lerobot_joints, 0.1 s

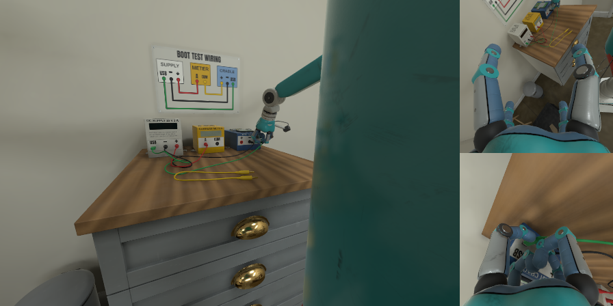R joints 63 110 -88 81 102 -46 -63, 380 -753 38, 32 -27 -91, 63 77 -1, 8, tips 0 -11 111, 6 0 74, 0 10 112, -6 0 74. L joints 87 58 -15 106 -68 86 -65, 384 127 428, 26 -79 -55, -87 -45 23, 126, tips 0 73 123, 73 0 123, 0 -73 123, -73 0 123. Torso joints 406. Base. Head -58 13. Camera 126 -79 156, 52 -83 -23, -85 -53 0
{"right_j1.pos": 63.3, "right_j2.pos": 109.9, "right_j3.pos": -87.8, "right_j4.pos": 81.3, "right_j5.pos": 101.7, "right_j6.pos": -46.0, "right_j7.pos": -63.5, "right_grip.pos": 6, "right_thumb_x.pos": 0.0, "right_thumb_y.pos": -10.6, "right_thumb_z.pos": 111.0, "right_index_x.pos": 5.8, "right_index_y.pos": 0.0, "right_index_z.pos": 74.4, "right_middle_x.pos": 0.0, "right_middle_y.pos": 10.4, "right_middle_z.pos": 111.5, "right_ring_x.pos": -5.9, "right_ring_y.pos": 0.0, "right_ring_z.pos": 74.0, "left_j1.pos": 87.0, "left_j2.pos": 58.0, "left_j3.pos": -15.0, "left_j4.pos": 105.7, "left_j5.pos": -68.4, "left_j6.pos": 85.7, "left_j7.pos": -64.8, "left_grip.pos": 100, "left_thumb_x.pos": 0.0, "left_thumb_y.pos": 72.7, "left_thumb_z.pos": 123.1, "left_index_x.pos": 72.8, "left_index_y.pos": 0.0, "left_index_z.pos": 123.1, "left_middle_x.pos": 0.0, "left_middle_y.pos": -72.8, "left_middle_z.pos": 123.1, "left_ring_x.pos": -72.8, "left_ring_y.pos": 0.0, "left_ring_z.pos": 123.1, "t1.pos": 405.8, "forward.pos": 0.0, "left.pos": 0.0, "turn_left.pos": 0.0, "pan.pos": -57.9, "tilt.pos": 13.2}

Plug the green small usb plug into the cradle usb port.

{"right_j1.pos": 63.4, "right_j2.pos": 108.8, "right_j3.pos": -87.7, "right_j4.pos": 79.0, "right_j5.pos": 103.4, "right_j6.pos": -46.5, "right_j7.pos": -66.2, "right_grip.pos": 0, "right_thumb_x.pos": 0.0, "right_thumb_y.pos": 3.5, "right_thumb_z.pos": 99.5, "right_index_x.pos": 74.8, "right_index_y.pos": 0.0, "right_index_z.pos": 122.4, "right_middle_x.pos": 0.0, "right_middle_y.pos": -10.6, "right_middle_z.pos": 92.5, "right_ring_x.pos": -74.4, "right_ring_y.pos": 0.0, "right_ring_z.pos": 122.0, "left_j1.pos": 87.1, "left_j2.pos": 57.9, "left_j3.pos": -15.1, "left_j4.pos": 105.5, "left_j5.pos": -68.5, "left_j6.pos": 85.7, "left_j7.pos": -64.8, "left_grip.pos": 100, "left_thumb_x.pos": 0.0, "left_thumb_y.pos": 72.7, "left_thumb_z.pos": 123.1, "left_index_x.pos": 72.8, "left_index_y.pos": 0.0, "left_index_z.pos": 123.1, "left_middle_x.pos": 0.0, "left_middle_y.pos": -72.8, "left_middle_z.pos": 123.1, "left_ring_x.pos": -72.8, "left_ring_y.pos": 0.0, "left_ring_z.pos": 123.1, "t1.pos": 405.8, "forward.pos": 0.0, "left.pos": 0.0, "turn_left.pos": 0.0, "pan.pos": -57.9, "tilt.pos": 13.2}
